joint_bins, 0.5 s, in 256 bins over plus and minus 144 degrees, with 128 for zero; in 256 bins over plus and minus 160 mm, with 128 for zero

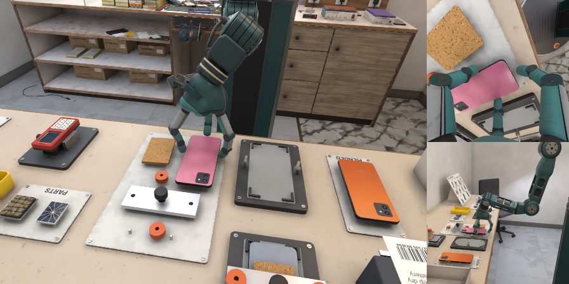R joints -20 4 100 -35 -85 -119, 436 61 829, 0 0 -100, -72 69 0, 82, tips 0 -49 153, 41 24 153, -44 26 153. Torso joints 730. Base. Camera 891 276 1208, -74 -31 -60, -41 91 3

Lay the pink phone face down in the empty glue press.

128 128 129 128 127 128 103 128 134 126 118 123 125 137 123 126 128 128 128 128
